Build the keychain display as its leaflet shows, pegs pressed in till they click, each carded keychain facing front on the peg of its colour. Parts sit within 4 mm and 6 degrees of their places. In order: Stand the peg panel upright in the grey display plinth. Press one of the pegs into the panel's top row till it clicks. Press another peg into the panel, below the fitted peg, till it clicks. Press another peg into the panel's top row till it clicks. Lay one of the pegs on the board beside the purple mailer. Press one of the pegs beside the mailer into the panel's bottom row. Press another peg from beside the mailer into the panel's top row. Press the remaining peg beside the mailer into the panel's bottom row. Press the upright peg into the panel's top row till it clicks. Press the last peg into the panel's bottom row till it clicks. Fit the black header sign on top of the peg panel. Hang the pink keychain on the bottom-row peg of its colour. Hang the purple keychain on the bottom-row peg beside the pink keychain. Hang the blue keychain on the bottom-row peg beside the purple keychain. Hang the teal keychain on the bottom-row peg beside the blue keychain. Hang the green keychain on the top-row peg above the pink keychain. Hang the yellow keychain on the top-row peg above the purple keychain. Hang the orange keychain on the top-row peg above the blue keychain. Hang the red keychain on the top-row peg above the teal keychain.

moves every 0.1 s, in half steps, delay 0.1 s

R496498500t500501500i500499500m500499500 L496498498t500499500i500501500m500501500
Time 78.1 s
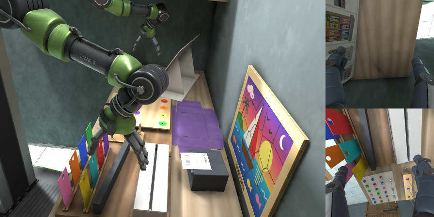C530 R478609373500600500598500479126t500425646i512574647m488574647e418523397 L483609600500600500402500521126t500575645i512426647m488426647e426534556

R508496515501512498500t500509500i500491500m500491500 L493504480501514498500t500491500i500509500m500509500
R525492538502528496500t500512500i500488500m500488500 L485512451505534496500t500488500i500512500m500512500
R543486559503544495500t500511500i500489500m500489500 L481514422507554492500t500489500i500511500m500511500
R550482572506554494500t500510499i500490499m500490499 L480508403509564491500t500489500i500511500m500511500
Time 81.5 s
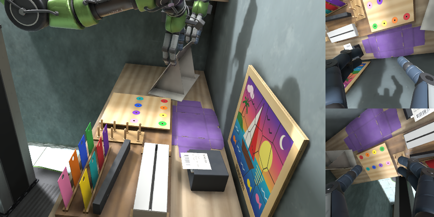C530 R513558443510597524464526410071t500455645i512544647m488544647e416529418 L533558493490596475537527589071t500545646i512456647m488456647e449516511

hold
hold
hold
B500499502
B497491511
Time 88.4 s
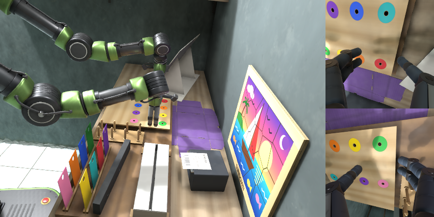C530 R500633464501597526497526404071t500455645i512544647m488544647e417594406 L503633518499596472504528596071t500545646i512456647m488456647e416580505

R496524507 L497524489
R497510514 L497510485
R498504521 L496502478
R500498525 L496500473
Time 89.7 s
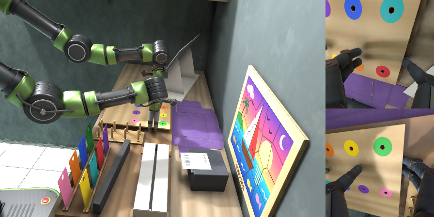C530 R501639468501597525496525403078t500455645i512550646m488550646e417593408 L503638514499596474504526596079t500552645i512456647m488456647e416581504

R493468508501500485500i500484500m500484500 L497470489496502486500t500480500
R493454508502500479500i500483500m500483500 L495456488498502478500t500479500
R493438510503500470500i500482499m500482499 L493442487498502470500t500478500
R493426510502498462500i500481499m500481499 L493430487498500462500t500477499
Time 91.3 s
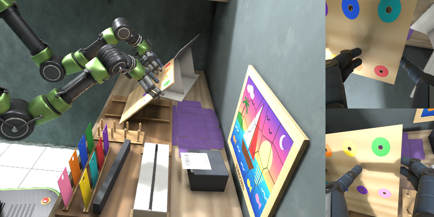C530 R501599467574564521514516402074t500455645i512546647m488546646e395608405 L503599515572564472523516596075t500548645i512456647m488456647e387606503

R495442513501496448500 L500446479496504448500
R497444514501496448500i500475497m500475497 L501446480496506448500t500469496
R497444514501496448500 L501448480496506448500
R497448514500496450500 L503448481496506448500t500469496
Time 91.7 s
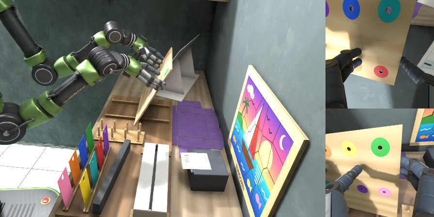C530 R502590467589542520518510402073t500455645i512546647m488546647e389611404 L503590515586542472527510596074t500548645i512456647m488456647e379610502

R498454512500496450500i500475497m500474497 L502452479495504450500t500468495
R501458507501496453500 L502458479497504451500
R503466490500500457500i500506501m500506501 L501466485498502458500t500511502
R501472480499500463500i500514502m500519502 L501472482498502462500t500524504
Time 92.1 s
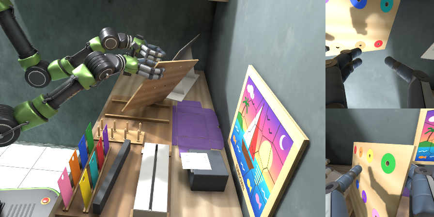C530 R502583468596517522522504402050t500455645i512523644m488522644e385612402 L504582512594517469530504595044t500518641i512456647m488456647e372613501

R501478473500500470500i500517502m500520502 L500480475497500471500t500524504
R499484468498500478500i500514501m500513501 L498486470499500477500t500514501
R498492474499500486500i500510500 L499492472
R498494483i500505500m500502500
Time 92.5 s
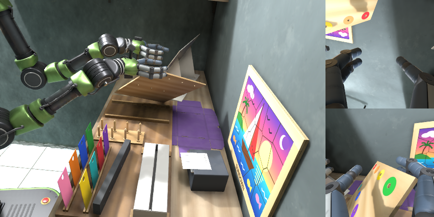C530 R503579465597503522522501402069t500455645i512540646m488542646e382614400 L504579509595503469531501595069t500542646i512456647m488456647e368614500

Ri500501500m500501500
hold
hold
hold
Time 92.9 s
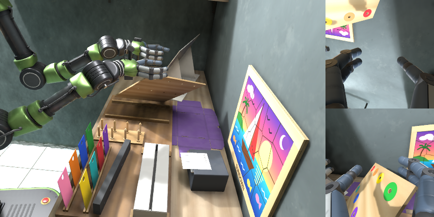C530 R503579463598500522522500402072t500455645i512544646m488544646e381614399 L505579507595500469531500595071t500544646i512456647m488456647e368614499

hold
hold
hold
hold
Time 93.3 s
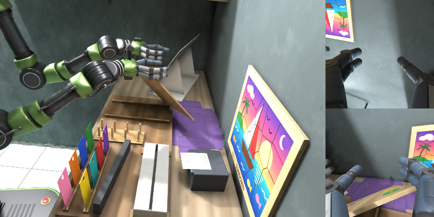C530 R503579463598500522522500402072t500455645i512544646m488545646e381614399 L505579507595500469531500595071t500545646i512456647m488456647e368614499

Rm500499500
hold
hold
hold
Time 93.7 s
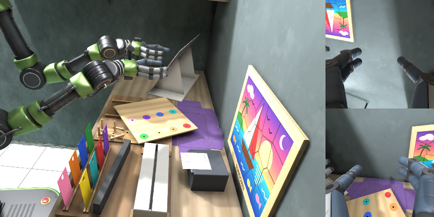C530 R503579463598500522522499402072t500455645i512544646m488544646e381614399 L505579507595500469531500595071t500545646i512456647m488456647e368614499

hold
hold
hold
hold
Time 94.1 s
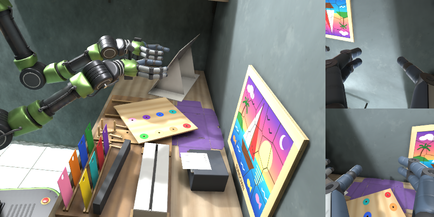C530 R503579463598500522522499402072t500455645i512544646m488544646e381614399 L505579507595500469531500595071t500545646i512456647m488456647e368614499

hold
R495502497501500503500 L499500497501502503500
R481516497505496521500 L511516492507510517500
R465530497506492540500 L525532486514520537500
R454540498508488557500 L535546482520528552500
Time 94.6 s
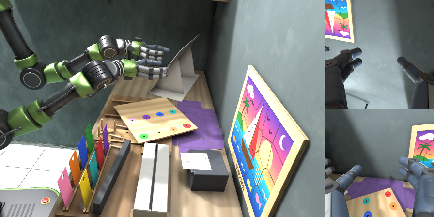C530 R502580463597502522522501403072t500455645i512544646m488544646e381614399 L505579507595502468532500595071t500545646i512456647m488456647e368614499

R449544498509488564500 L538550480522534557500
R447544497509488568500 L538550480522538560500
R447542497509488568500 L537548481521540559500
R445542497509488568500 L535546482521540559500
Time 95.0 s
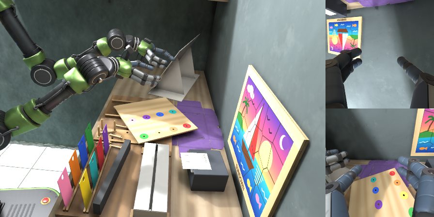C530 R495587463590531529526513404072t500455645i512544646m488544646e380614398 L511588504583532455547501588071t500545646i512456647m488456647e380610502

R447542497509490568500 L534548484522540557500
R446542498507490567500 L531546485522540557500
R446540498507490567500 L531546485522540557500
R446542498507490567500 L531546485522540557500
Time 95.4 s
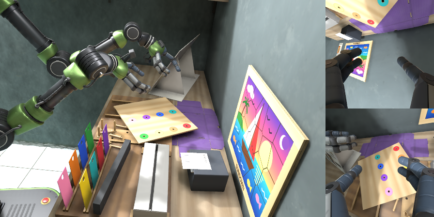C530 R486595463571560536524528407072t500455645i512544646m488544646e384613398 L516597501557560445564509577071t500545646i512456647m488456647e397600506

R446542498507490567500 L529546484522540557500
R447542497507490567500 L525544484522540557500
R447540497507490567500 L518542483522538557500
R456532497506490556500 L510536485520532547500
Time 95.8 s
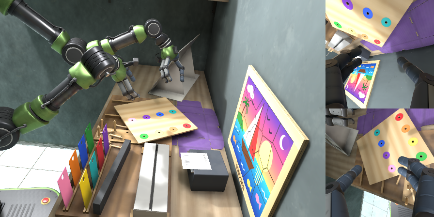C530 R477602463543580543517539410072t500455645i512544646m488544646e388612399 L521605499523580444574523563071t500545646i512456647m488456647e413584507

R465524497506492544500 L505528487517524536500
R471520498504494534500 L500524491513520527500
R473518499502496530500 L503520490510518524500
R478516499502496526500 L498516492509516521500
